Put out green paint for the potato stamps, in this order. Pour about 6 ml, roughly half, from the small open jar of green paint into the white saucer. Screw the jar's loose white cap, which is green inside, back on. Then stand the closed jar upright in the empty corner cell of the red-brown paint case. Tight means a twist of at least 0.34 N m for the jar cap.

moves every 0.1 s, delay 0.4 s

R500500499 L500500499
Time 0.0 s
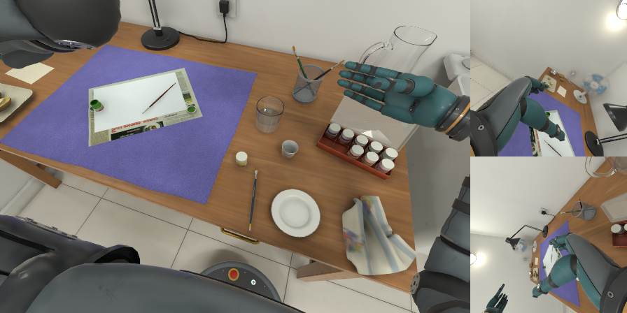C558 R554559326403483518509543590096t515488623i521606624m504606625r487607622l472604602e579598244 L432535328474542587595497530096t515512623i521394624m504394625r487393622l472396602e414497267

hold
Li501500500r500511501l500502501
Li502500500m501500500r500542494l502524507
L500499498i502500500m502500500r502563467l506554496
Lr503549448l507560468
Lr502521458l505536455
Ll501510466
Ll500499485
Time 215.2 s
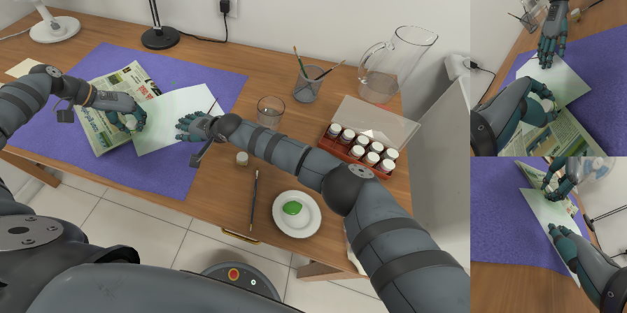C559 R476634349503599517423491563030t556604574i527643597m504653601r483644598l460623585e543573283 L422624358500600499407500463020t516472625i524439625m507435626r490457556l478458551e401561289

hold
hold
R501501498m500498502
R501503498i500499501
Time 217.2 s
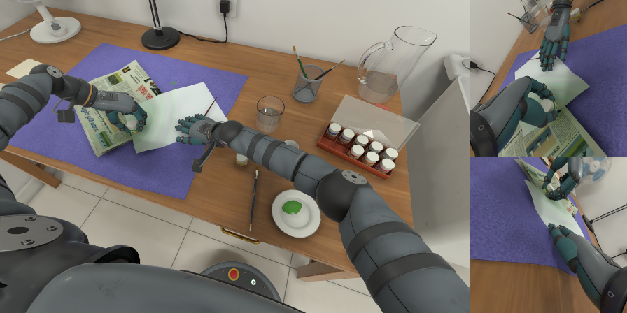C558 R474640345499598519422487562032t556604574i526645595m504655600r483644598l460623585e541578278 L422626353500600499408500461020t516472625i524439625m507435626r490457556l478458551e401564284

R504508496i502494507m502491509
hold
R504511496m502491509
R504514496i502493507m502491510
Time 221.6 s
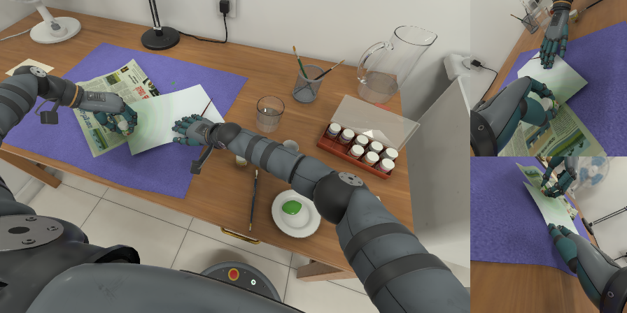C558 R472640344496598521422484560030t556604574i528644597m506654602r483644598l460623585e540579277 L415626351502600500408502462018t517467624i525436626m507432627r490457556l478458551e401563283

L490500497m499522491
L489500497
L488500497
Rm497484514 L488501497t501475490
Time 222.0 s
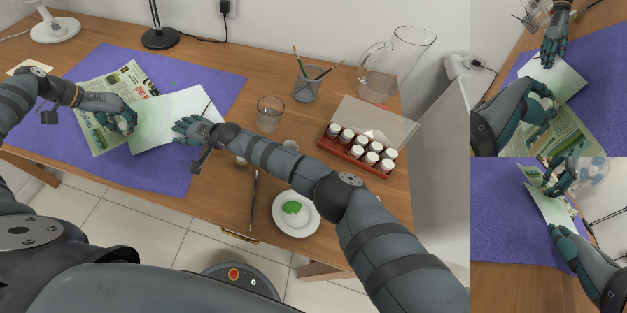C558 R472640344496598521422484560030t556604574i527644596m505654602r483644598l460623585e540579277 L415626352502600500408502462018t517467624i525436626m507432627r490457556l478458551e401564283

Ri497487512 L487501496
hold
Ri496487513m496484515 L489500497
Ri495487513
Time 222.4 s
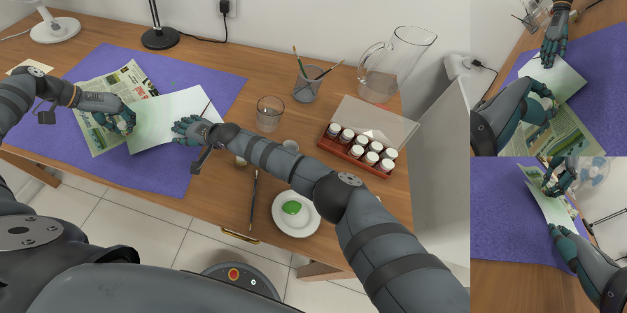C558 R471640344496598521421484559030t556604574i528644596m505654602r483644598l460623585e540579277 L414625351502600500408502462018t517466624i525435626m507431628r490457556l478458551e401564283

Ri495486513
hold
Ri494485514m496483516
hold
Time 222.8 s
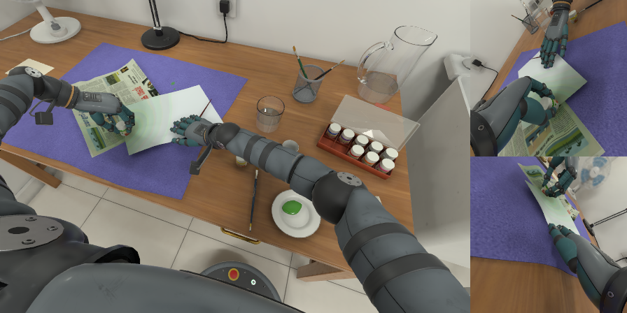C558 R471640344497598521421485559030t556604574i529644596m505654601r483644598l460623585e540579277 L413625351503600500407502462018t517464624i525434627m507429628r490457556l478458551e401564283

Rm496483516
Ri494485514
hold
Ri494484514
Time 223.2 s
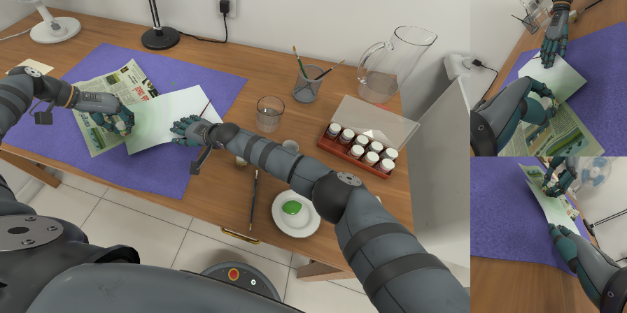C558 R471640344497598521421485559031t556604574i528644596m505654601r483644598l460623585e540579277 L413625351503600500407502462018t517464623i525434627m507429628r490457556l478458551e401564283

L491501497501502503500
Ri493484514m497483516 L490501496504507504500
R516514500i493484514 L490500496505510505500
Rm497483515 L489500495505511505500
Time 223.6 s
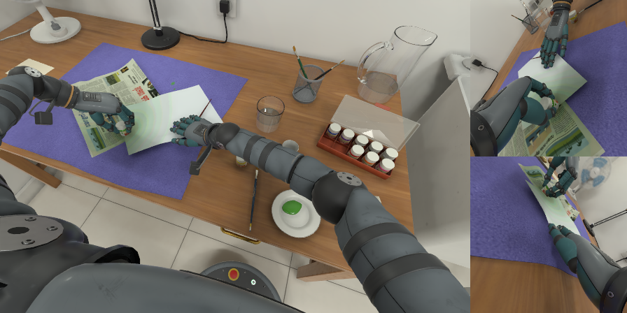C558 R471640344497598521421485559030t556604574i528644596m504654602r483644598l460623585e540579278 L413625351503600500407502462018t517464623i525434627m507429628r490457556l478458551e401564284

L490500496506511504500
L494500497506511504500
Ri496486513 L494500496505511504500
L493500496505512504500
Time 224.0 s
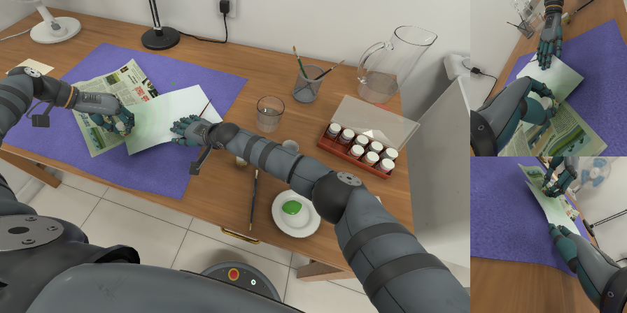C558 R471640344496598521421484559030t556604574i527643597m504653602r483644598l460623585e540579278 L412625351501600504404502472018t517464624i525434627m507430628r490457556l478458551e401564284

L493500496506512504500
Ri496486513m497484514 L493500496506511503500
L493500496504508503500
Ri498487512m499485513 Lt501478492i498516495m499520492
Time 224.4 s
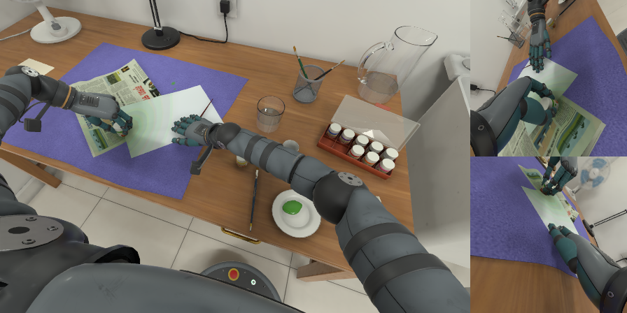C558 R471640344496598521421484559029t556604574i525643598m504653602r483644598l460623585e540579278 L411625350500599513401501489018t517465624i525435627m507430628r490457556l478458551e401564284

Lt501481493i498512496m499517493
R512515498i499488511m501486512 L502499500
Ri499488511m501487512 Lt501479492
Ri500489510 Lm499515494
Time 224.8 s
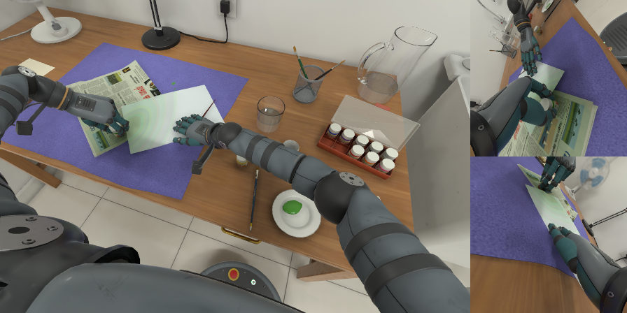C559 R472637350496598522422484560028t556604574i524642599m502652604r483644598l460623585e541577282 L409623356500598521400498506018t516468624i524438626m507433628r490457556l478458551e401562290

Rm501487512
Rm501487512
R511514497i499489510m500487512 L501500499
Ri499489510
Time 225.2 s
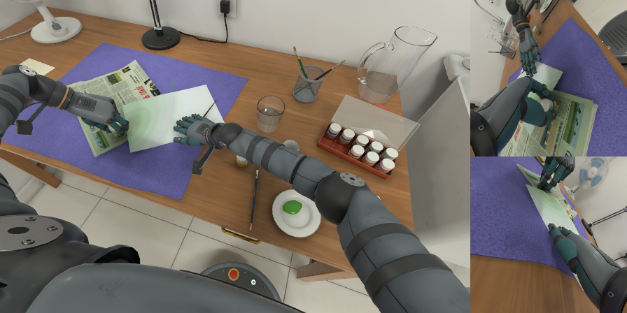C559 R473638350496598522422483561028t556604574i525642599m503652603r483644598l460623585e541577282 L409623356499598521400498507018t516470624i524439626m506434627r490457556l478458551e401562290

Rm500488512
Ri500489510
Rm500488512
Ri500489510
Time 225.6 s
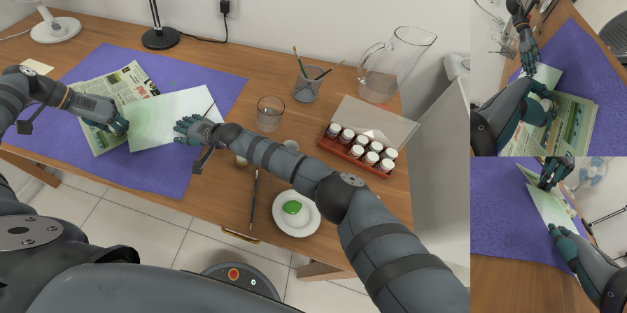C559 R473638350496598522422483561029t556604574i526643598m504652603r483644598l460623585e541577282 L409623356499598521400498507018t516470624i524439626m506434627r490457556l478458551e401562290

Rm499487512
L501499499t501481494i498509497m500514495
Ri499490511 L501497499t501484495i498508497m500513495
L501493499t501485496i498507498m500512496
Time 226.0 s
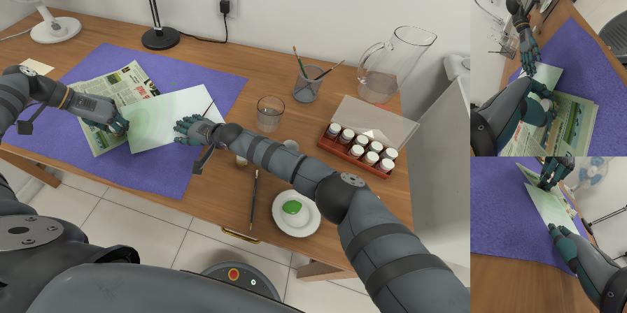C558 R473640345496598522422483560030t556604574i526643597m505653602r483644598l460623585e541579278 L409626350499598521400498506018t516470624i524439626m506434627r490457556l478458551e402564284

L501489499t501486496
Rm499487512 L500487499t501486496i499506498m500511496
Ri500490510 L500488499t500487496m500510496
Ri500490509 L501489499
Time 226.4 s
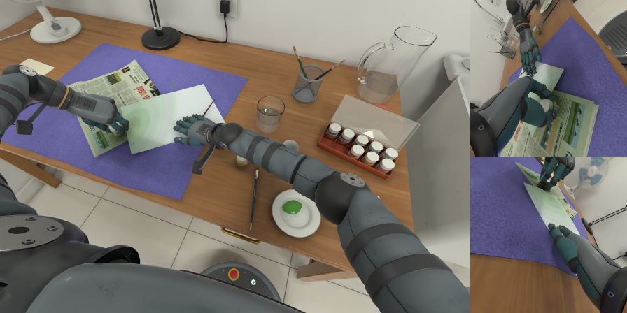C559 R473638350496598522423483561030t556604574i527643597m505653602r483644598l460623585e541577282 L410623356499598521400498507018t516470624i524439626m506434627r490457556l478458551e401561290

L501492499
L500495499i499505499
Lm500509497
Rm499488512
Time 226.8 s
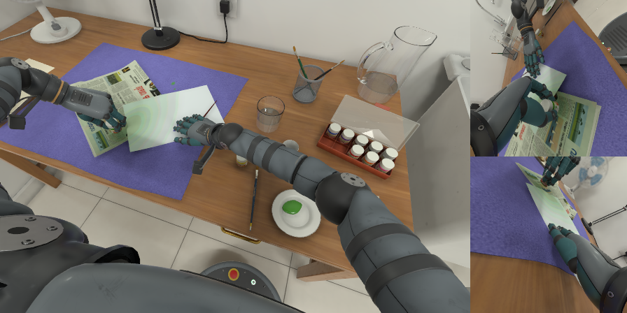C558 R473640345496598521422483560030t556604574i526644597m504653602r483644598l460623585e541579278 L409620350499598521400498506019t516471624i524439626m506434627r490457556l478458551e400562283

hold
hold
hold
hold
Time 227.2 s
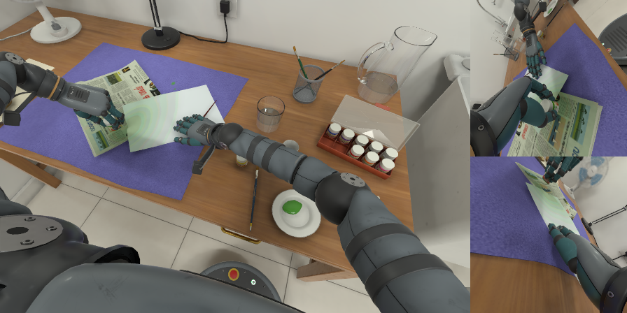C558 R473640345496598521422484560030t556604574i526643597m504653602r483644598l460623585e541579278 L409618350499598521400498506019t516471624i524439626m506434627r490457556l478458551e400561283

hold
Ri500489510
hold
R509511497
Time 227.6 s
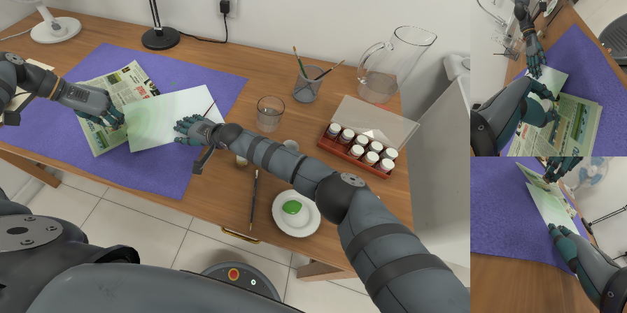C558 R473640345496598522422484560030t556604574i526644596m504653602r483644598l460623585e541579278 L409618350499598521400498506019t516471624i524439626m506434628r490457556l478458551e400561283

R509506497i501490511
R510499496
R511488496
R512478495496503496500i501492507
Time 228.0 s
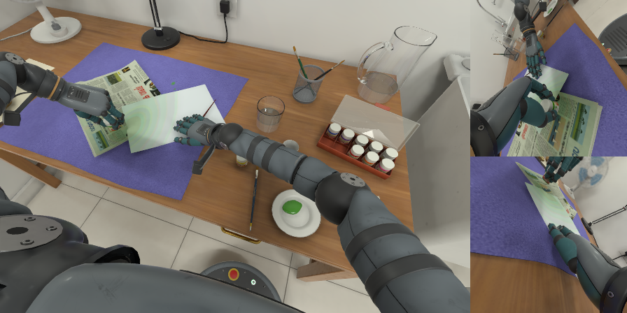C558 R473640345496598522422483560030t556604574i526643596m505653602r483644598l460623585e541579278 L409618350499598521400498506019t516471624i524439626m506434628r490457556l478458551e400561283

R514470493497505499500m499495505
R519465492498507503500i500506494m500504496
R528464490499509507500i499508492m501510490e538490498 L501499497
R535465489499511509500i499508492m501510490
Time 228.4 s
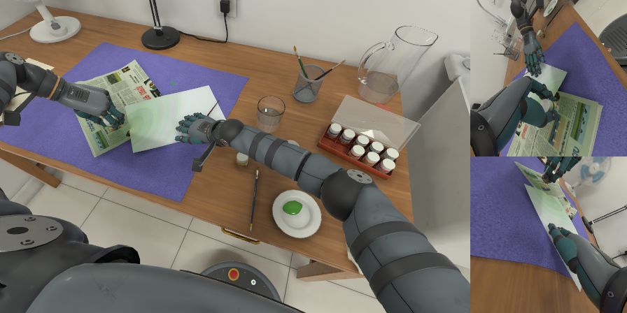C559 R476635349500598519423488562024t556604574i527637604m504647608r483644598l460623585e544575282 L410616356499598521400498507019t516471624i524439626m506434628r490457556l478458551e399558288

R538466488499513510500
R539467488499513510500 L503499498
R539468487499513510500i500501499 L511496497500499500500
R539470487499514511500 L522491495500497500500
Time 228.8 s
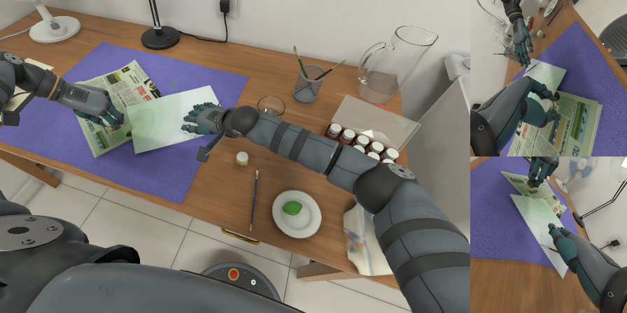C559 R484620345496598517430485570024t556604574i527639602m504647608r483644598l460623585e558571282 L409616355499598521400498507019t516471624i524439626m506434628r490457556l478458551e399558287

R540475486499514511500 L535486493500496500500
R541481484499513511500 L545483492499495500500
R542487483499514511500e531501468 L550483491499494499500
R543491482500514511500e529501464 L551484491499494499500t501485496i498507498m500510496
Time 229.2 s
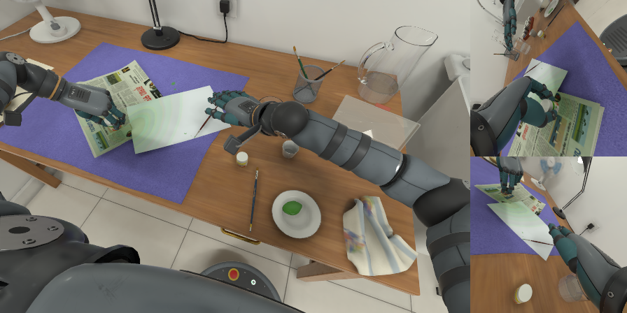C559 R500606340485597519449476582029t556604574i527643597m504653602r483644598l460623585e576571274 L411615355499598521400498506019t516471624i524439626m506434628r490457556l478458551e398557287

R543493482500514511500e526501460 L550486491499495499500t501483495i498508497
R542494482499514511500e523499459 L550488491500495499500t501487497i499506498
R542495482499514511500e522495457 L551493489500495499500t501488497m500509497
R542495481500514512500 L552496488500496499500e508515512
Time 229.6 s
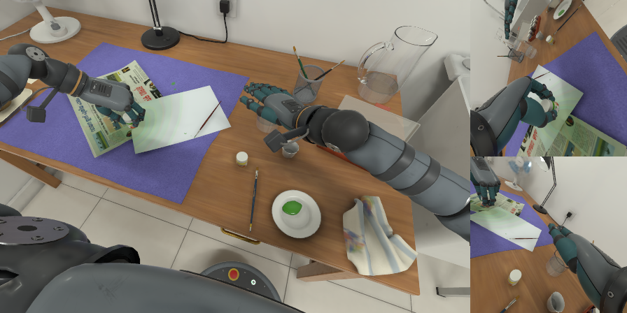C559 R517597334473593523472470591030t556604574i527643597m504653602r483644598l460623585e591571261 L430609352497598520400498499019t516471624i524439626m506434628r490457556l478458551e395550282

R542494481500514511500 L552498488500497500500t501486496e511516516
R541495481499514511500 L552499487500497500500e515521519
R540497482499514512500 L552499487500497499500
R539499482500514511500 L551499487500497499500
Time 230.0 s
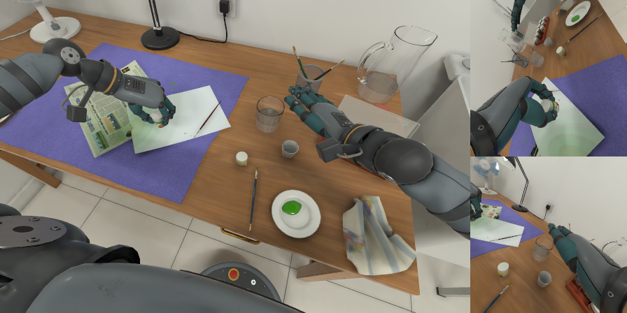C558 R536596322463588530497467594030t556604574i527643597m504653602r483644598l460623585e602573238 L451606342496598518401498490019t516471624i524439626m506434627r490457556l478458551e396554278

R536502482500514511500 L551500487500496500500
R533504482500514511500 L551500487500496500500
R531506483500514511500 L551500488500497500500
R529508483499514512500 L551500488500497499500
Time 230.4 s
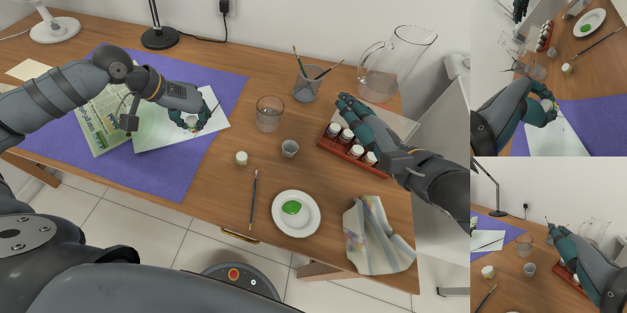C558 R553593315455580539524469592030t556604574i527643597m504653602r483644598l460623585e608566218 L474605337495598518401498485019t516471624i524439626m506434628r490457556l478458551e402562286

R528509482499514512500 L551500488501497499500
R528509482500514512500 L551500487501497500500t501485496i498506498
R527509482500514512500 L550500487500497500500t501484496i498507498m500510496
R525508483500513511500 L544501489t501485496i498506498
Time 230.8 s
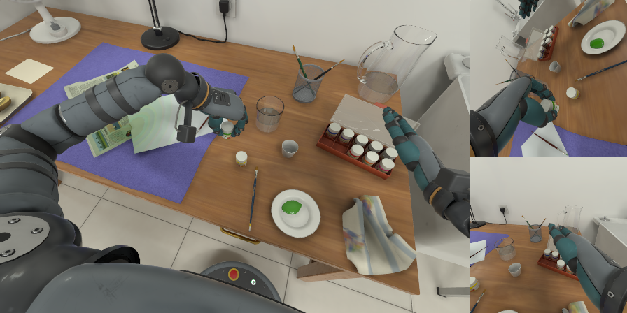C558 R568594308452572549548475584030t556604574i527643597m504653602r483644598l460623585e609555204 L497605332494598518402498480019t516471624i524439626m506434628r490457556l478458551e416572297

R519506488500510508500 L532503491500498499500i498507498
R512504491500507505500 L521504493
R509503493500506504500 L517504495t501487497i499506498m500509497
R509502493500506504500 L517504495
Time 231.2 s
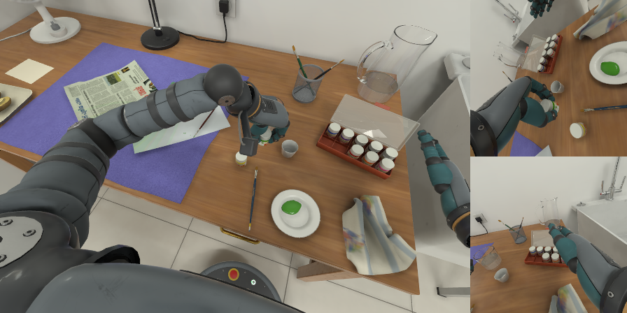C558 R581598300451564559568486572030t556604574i527643597m504653602r483644598l460623585e607543198 L520606327493598518403498476019t516471624i524439626m506434628r490457556l478458551e437578305

R509503493500505504500 L522507493501499500500
R508503494500504504500 L528512491t501486496
R505502496500503503500 L531517490
L530521490
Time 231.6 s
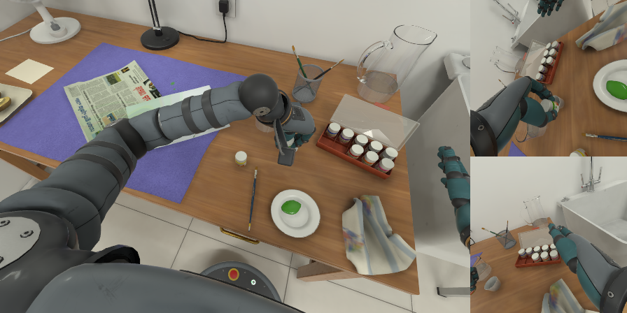C558 R588600297453559565578493563030t556604574i527643597m504653602r483644598l460623585e606541195 L532607324493598517404498474019t516471625i523439626m506434627r490457556l478458551e449580307

L527522491500500499500t501484495i499507498m500510496
R498500499 L524521491t501483495m500511496
L519517492i498508498
L513511495i498508497
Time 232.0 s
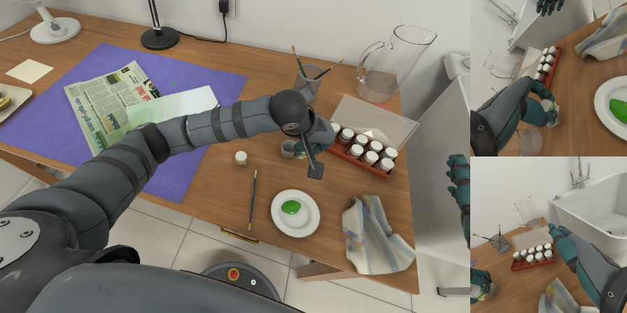C558 R592601295454556568582498557030t556604574i527643597m504653602r483644598l460623585e604544191 L544613321493598518404498473019t516471625i524439626m506434628r490457556l478458551e460583305

L506505497
L501502498t500488497i499506498m500509497
hold
hold
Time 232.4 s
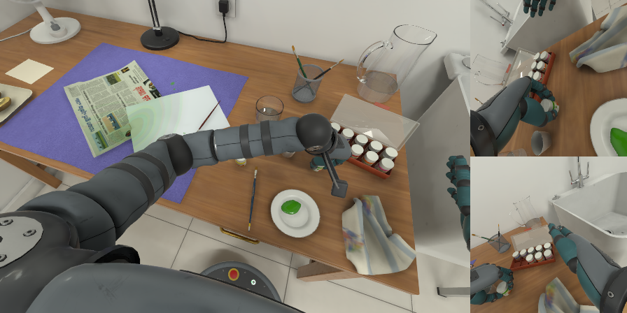C558 R592602294454556568582498557030t556604574i527643597m504653602r483644598l460623585e604544191 L555622317493598517404498473019t516470625i524439626m507434628r490457556l478458551e469586301

Lt501486496
hold
L498499500
R497499500 L497499500
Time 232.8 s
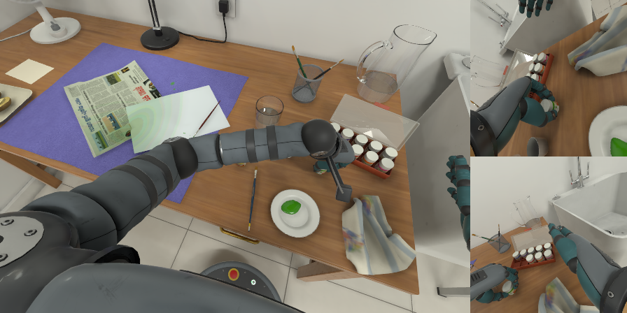C558 R591601294454556568582498557030t556604574i527643597m504653602r483644598l460623585e604544191 L557624316493598518404498473019t516471625i524439626m507434628r490457556l478458551e471586301

hold
hold
hold
hold
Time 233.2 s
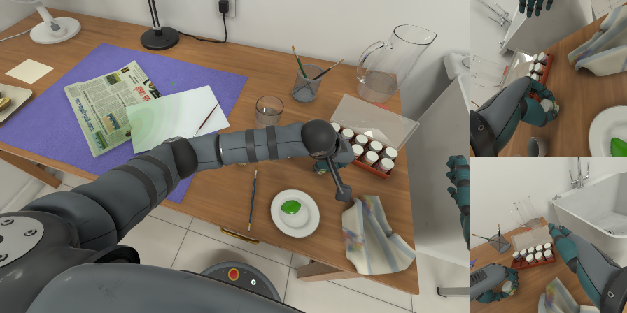C558 R592601294454556568582498557030t556604574i527643597m504653602r483644598l460623585e604544191 L557624317493598518404498473019t516471625i524439626m507434628r490457556l478458551e471586301

L499501499
L499503499
L499504500
L498505500
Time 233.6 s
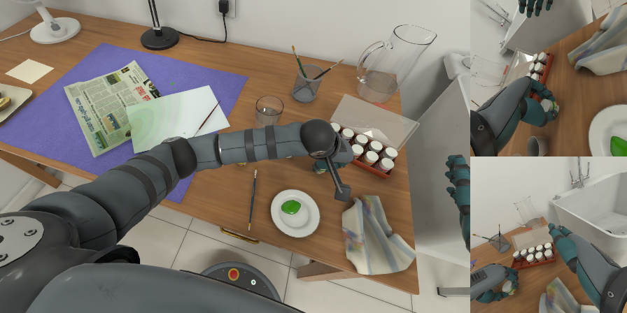C558 R591601295454556568582498557030t556604574i527643597m504653602r483644598l460623585e604544191 L557623317493598518404498473019t516471625i524439626m507434628r490457556l478458551e471586301

L499505499
L499503499
L499501499
hold
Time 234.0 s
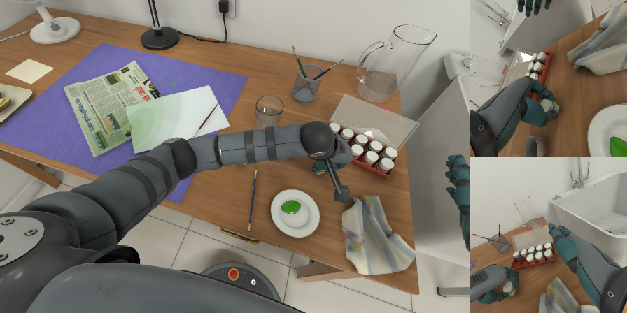C558 R591601295454556568582498557030t556604574i527643597m504653602r483644598l460623585e604544191 L557625317493598518404498473019t516471625i524439626m507434628r490457556l478458551e470587300

hold
Lt501490498i499504499m500507498
L499500500t500497500i500501500m500502500
Lt500501500i500499500m500499500
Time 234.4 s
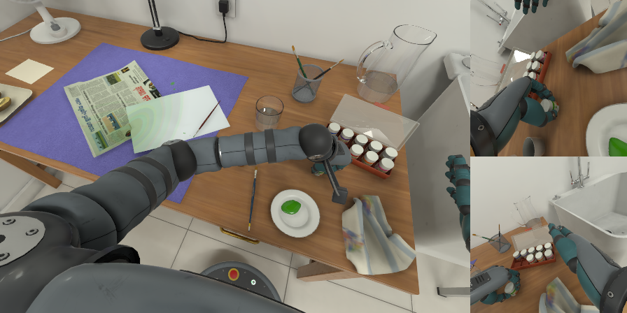C558 R591601295454556568582498557030t556604574i527643597m504653602r483644598l460623585e604544191 L557626317493598518404498473019t516471625i524439626m507434628r490457556l478458551e470588300

Lt500501500i500499500m500499500
Lt500501499i500498499m500498499
Lt500502500i500497500m500498500
Lt500506500i500492500m500494499r500501502l500501501
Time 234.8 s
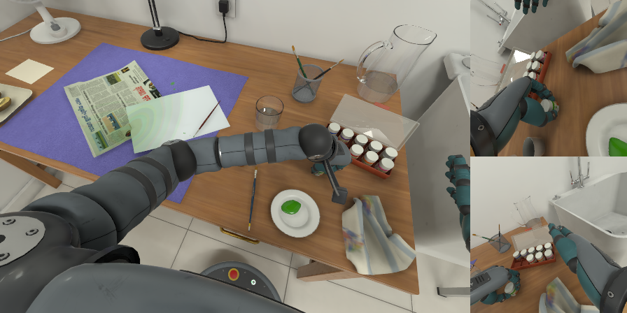C558 R591601295454556568582498557030t556604574i527643597m504653602r483644598l460623585e604544191 L557626317493598518404498473020t516471625i524439626m507434628r490457556l478458551e470588300

Lt500510500i500488500m500491498r500502504
Lt500510500i500488500m500492498r500501503l501502505
Lt500505500r500501506l501501504
hold
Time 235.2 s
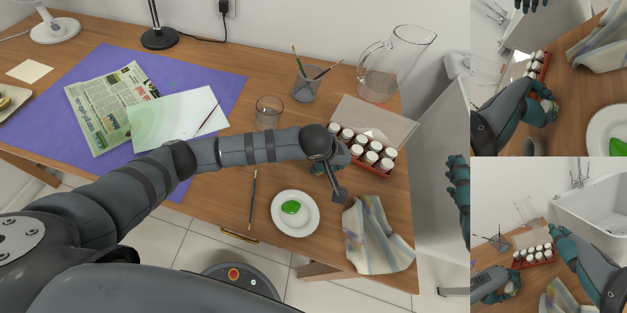C558 R591601295454556568582498557030t556604574i527643597m504653602r483644598l460623585e604544191 L557627317493598518404498473025t516473625i524437625m507431628r490457556l478458551e470588300

Li499500500m499500500r500501504l500500502
L499498499r500500502
L498494499r500500502l500500502
L499487499
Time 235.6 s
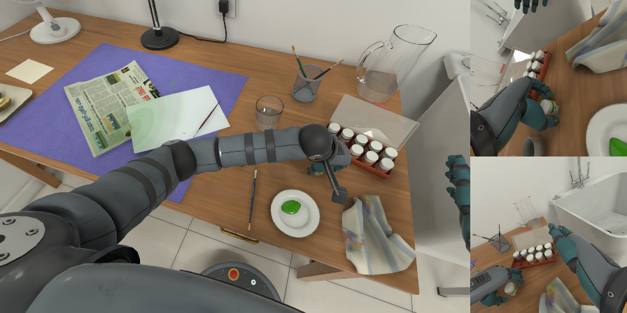C558 R591601295454556568582498557030t556604574i527643597m504653602r483644598l460623585e604544191 L557627317493598518404498473046t515484625i524423626m507422626r490459561l479461555e470588300

L499478500l500500502
L498472500499499499500
L496473502497499498500l501500501e500487508
L494477505494499497500
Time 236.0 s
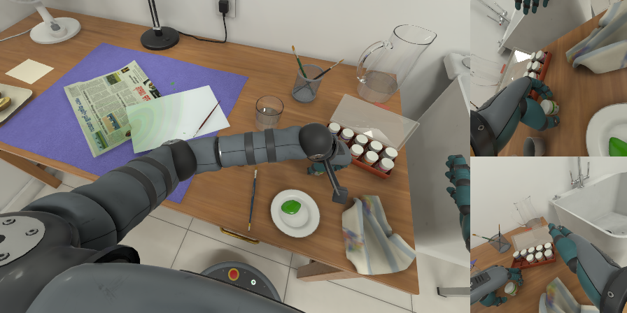C558 R591601295454556568582498557030t556604574i527643597m504653602r483644598l460623585e604544191 L557626316493598518404498473046t515484625i523423626m506422626r490460565l478461558e470587300

L492481508491497495500
L490486509488496493500
L488490510486496491500
L487492511485496491500
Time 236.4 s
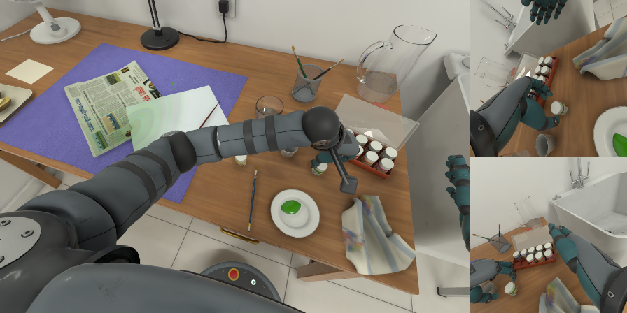C558 R591601295454556568582498557030t556604574i527643597m504653602r483644598l460623585e604544191 L556615317495599516404499472046t515484625i523423626m506422626r490460566l478461559e470583303

L486492512485496491500
L486492512485496491500
L487492512485496491500
L487492511485496491500
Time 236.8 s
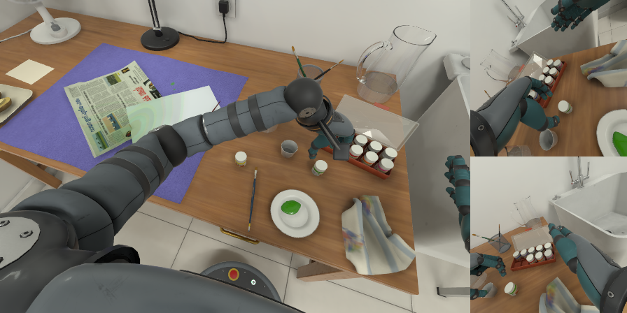C558 R591602295454556568582498557030t556604574i527643597m504653602r483644598l460623585e604544191 L553609320505600498406504467046t515484625i523423626m506422626r490460566l479460560e465583305

L487492511485495491500
L487492511486495490500
L487493511485496490500
L487493511485496491500
